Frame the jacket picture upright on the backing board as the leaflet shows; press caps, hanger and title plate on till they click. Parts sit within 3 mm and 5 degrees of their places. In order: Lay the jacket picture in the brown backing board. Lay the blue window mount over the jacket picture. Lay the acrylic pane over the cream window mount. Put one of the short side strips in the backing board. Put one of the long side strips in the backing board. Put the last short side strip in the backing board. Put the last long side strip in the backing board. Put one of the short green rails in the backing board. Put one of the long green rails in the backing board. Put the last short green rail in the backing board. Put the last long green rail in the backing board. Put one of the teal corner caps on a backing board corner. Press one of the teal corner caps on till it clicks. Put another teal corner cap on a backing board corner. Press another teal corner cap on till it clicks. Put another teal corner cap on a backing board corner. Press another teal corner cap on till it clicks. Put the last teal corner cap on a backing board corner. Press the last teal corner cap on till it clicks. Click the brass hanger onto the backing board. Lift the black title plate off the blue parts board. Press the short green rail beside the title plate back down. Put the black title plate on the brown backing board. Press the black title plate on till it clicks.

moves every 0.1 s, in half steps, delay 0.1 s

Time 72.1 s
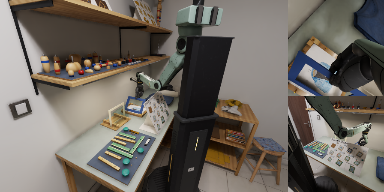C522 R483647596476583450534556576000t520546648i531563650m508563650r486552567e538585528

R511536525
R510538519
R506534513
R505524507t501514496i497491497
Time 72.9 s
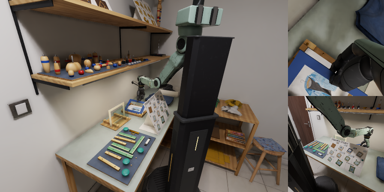C522 R486658603476583450534556576000t519547648i530565651m508564651r486552567e538582533

R499504497t501510497i499492497m499493497
R499512497t500503499i499497499m500498499
R499518497t500499500i499500500m501500500
R499522497503500499500i499500500m500500499
R500524496504500498500t500498500i500500499m500500499
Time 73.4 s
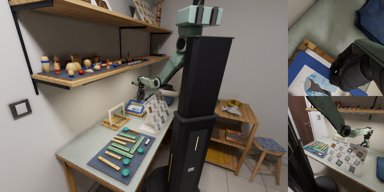C522 R486659603476583450534556576000t519547648i531567651m509566651r486552567e538582534

R499526495504500498500m499500499
R498524496505500499500t500497500i499501499m500502499
R499522497t500492500i500507499m500507499r500499503
R498522496504500498500t500488500i500511499m500511499r500497507
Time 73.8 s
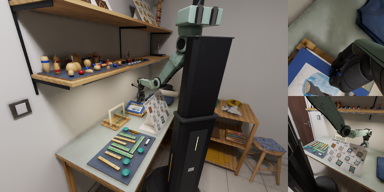C522 R486665603477585452534553577005t519544648i531569651m508568651r486552567e537582533

R498518496504500498500t500487500i500512499m500511500r500497508
R498516499505500499500t500490500m500509500r500498507
R502514501t500496500i500503500m500504500r500500505
R502510504503500499500t500501500r500500503
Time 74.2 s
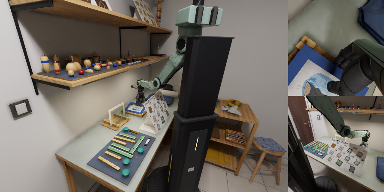C522 R486669602478586455535550579032t519530648i530582650m508580650r486548576e537582532

R504508509i500499500
R505506512t500501500i500499500r500500501
R506506513
R505504512
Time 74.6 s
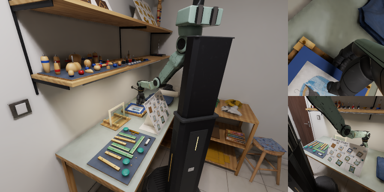C522 R487671604478587455535550579032t519531648i531582650m508582650r486548579e536581534

R505502512
R506498510
R504488509
R503474506
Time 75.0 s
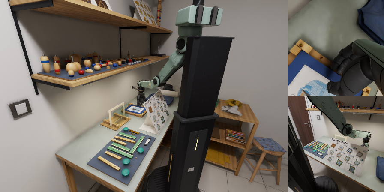C522 R488672607478587455535550579032t519531648i531582650m508582650r486549580e536579536

R503460502
R501454498
R499458497
R498466496
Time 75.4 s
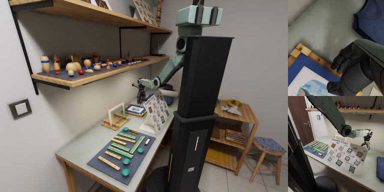C522 R488664607478587456535549580032t519531648i531582650m508582650r486549580e538581534

R498482496
hold
R500500500500500500500
hold
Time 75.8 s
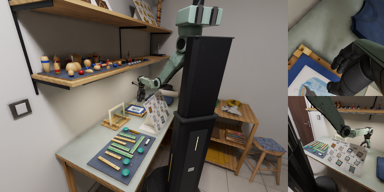C522 R488659607478587456535549580032t519531648i531582650m508582650r486549580e538582533

hold
R502494489501496498500i500499500m500499500
R501486478504490498500t500502500
R500480463505484499500t501506499i500497499m500497499r500500498
R502476453506480497500t500499500i500501500m500499500r501500500
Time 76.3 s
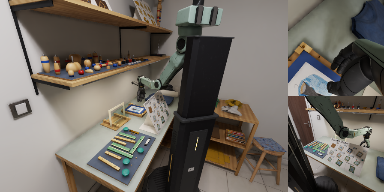C522 R488657604481588457532547582030t519532648i531581650m508581650r486549580e539584530

R505470440506476497500t500503500i500498500m500498500r500500499
R502466432508472498500t500498501i500501501m500501501r500500501
R501462422511468497500
R497456413514462496500
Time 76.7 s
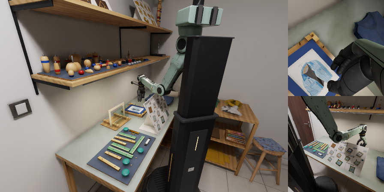C522 R490650590491592461516540590028t520533649i531580650m508580650r487549579e544592517

R492454405514458499500
R489452399514456499500
R481452397514454499500
R471454398515452502500
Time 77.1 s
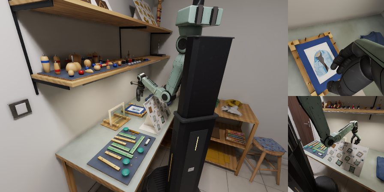C522 R488640570503596473486528595029t520532649i531581650m508580650r487549579e552599500

R458458402516450505500
R446464406515450506500
R433472413514452508500
R422480420513454510500
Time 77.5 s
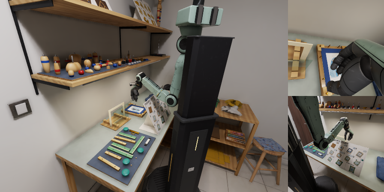C522 R479631549507599488451514586029t520532649i531581650m508580650r487549579e559602488

R417488431510456510500
R417494440508460509500
R421500449507466508500
R427504458506472510500
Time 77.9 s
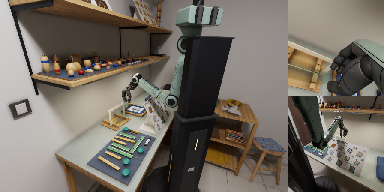C522 R461629535503600499426503568029t520532649i531581650m508580650r487549579e558602486

R434504466504476509500
R441506475502478508500
R449506484503484506500
R456506493501488505500
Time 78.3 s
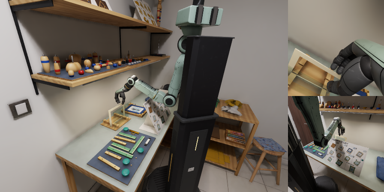C522 R447630528498600502416497554029t520532649i531581650m508580650r487549579e553601486

R466506499500492504500
R476504505
R486502504
hold
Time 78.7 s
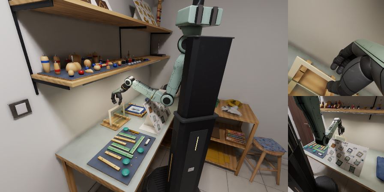C522 R440631528496600502413495550029t520532649i531581650m508580650r487549579e549601488

hold
R495512504502498501500t500501500i500499500m500499500
R491524508t500505500i500495500m500495500
R492532507i500494500m500494500
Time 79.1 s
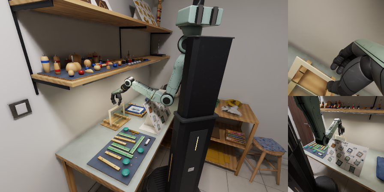C522 R439633529496600503413495549028t520533649i531580650m508580650r487549579e548600488

R496532502t500505500i500494500m500494500
R500528500t500504500i500494500m500494500
R503520499t500504500i500494500m500494500
R503512499t500504500i500494500m500494500
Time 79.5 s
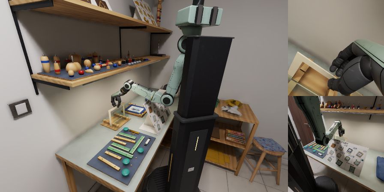C522 R438639529496600503413495549014t520539649i531572650m508572650r487549579e549600488

R500508500t499505500i500494500m500494500
Rt499505500i500494500m500494500
Rt500505500i500494500m500495500
Rt500503500i500496499m500497499
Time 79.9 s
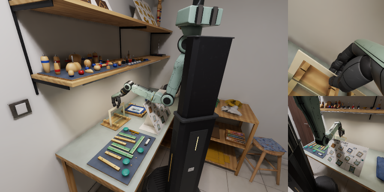C522 R438641529495600503413495549001t519544649i531565651m508564651r487549579e549601488

Rt501506498i499497498m500497498r500500499
Rt501512495i499495497m499495496r500500496
Rt502516494i498493497m499493496
Rr500500496
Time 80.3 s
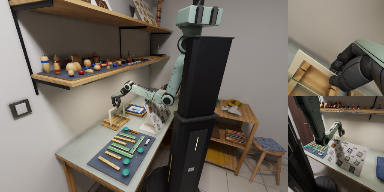C522 R438641529495600503413495549000t519546648i531563650m508563650r487549577e549601488

Rr500500497
R500496500r500500497
R500486500r500501497
R502474501
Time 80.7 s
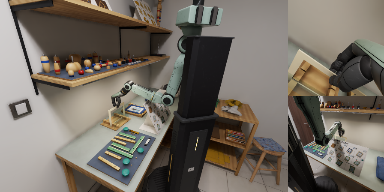C522 R438640529495600503413494549000t519546648i530563650m508563650r487549573e549601488

R502460504498500499500r500501497
R503448511500502500500
R512446530504506505500r500501497
R525450549508516507500
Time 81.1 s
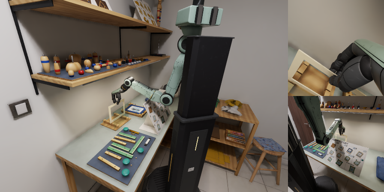C522 R439631531495600504414493550000t519546648i530563650m508563650r487550569e548600489

R540468558510538503500
R549486559513560498500
R551498552509572496500
R549500547505576496500
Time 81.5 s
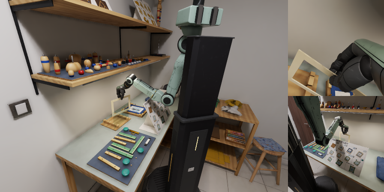C522 R448625544496599513435488575000t519546648i530563650m508563650r487551568e550601488

R552504546493576496500
R551508548482576499500
R549518551471572502500
R546526552462566506500
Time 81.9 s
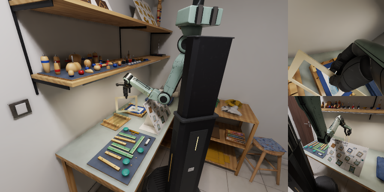C522 R460626554501600504487497599000t519546648i530563650m508563650r487551568e544599491

R547530559455558511500
R549530567450552515500
R549522575452540516500
R548512581458528517500
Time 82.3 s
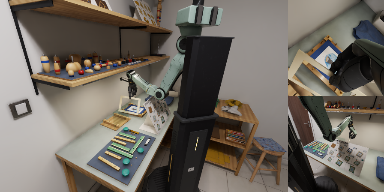C522 R469633567487594470527533591000t519546648i530563650m508563650r487551568e538595503

R544504583464518514500
R540498579472510509500
R532498569478504506500
R527504562484500504500
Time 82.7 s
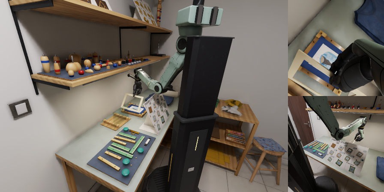C522 R478633583474582448533558575000t519546648i530563650m508563650r487551568e538589520

R520512549489498503500
R515520534492498502500
R510522519
R504520509500500500500
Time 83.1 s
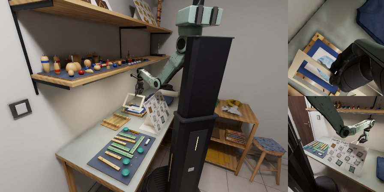C522 R482636593473576440530566569000t519546648i530563650m508563650r487551568e538583531

R501512503
hold
hold
R500504500505500499500
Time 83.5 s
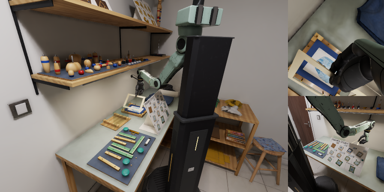C522 R482638594473576441530565569000t519546648i530563650m508563650r487551568e538583532

R500508500510500494500
R500512500514500492500
R498514499514500492500
R499516497510500494500t501514495r500501500
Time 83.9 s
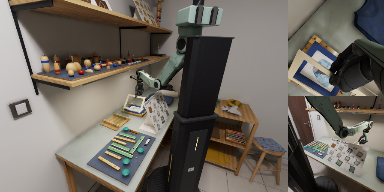C522 R482641594476581447533558574000t519546648i530563650m508563650r487551568e538584529

R500518500506500497500
R502516501
R502514501
R505514507
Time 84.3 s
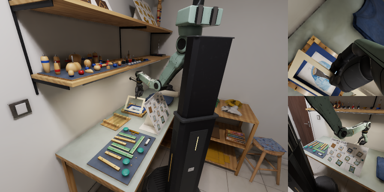C522 R482644594478584450534554577000t519546648i530563650m508563650r486552568e538586527

R507518516
R509524524
R513532526
R511536525
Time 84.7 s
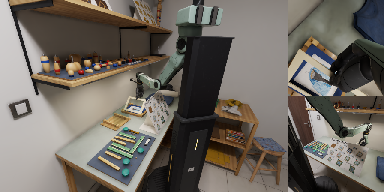C522 R484649598478584450534555576000t519546648i531563650m508563650r486552568e538584529

R510538519
R506532513503500499500
R505524507
R502514504
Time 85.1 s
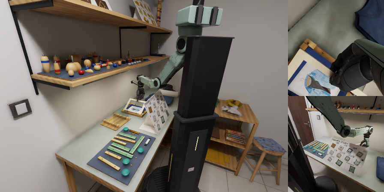C522 R486656602478584450534555577000t519547648i531564650m508564650r486552568e537582533

hold
hold
hold
hold
R499508497t501510497i499493498m499493497
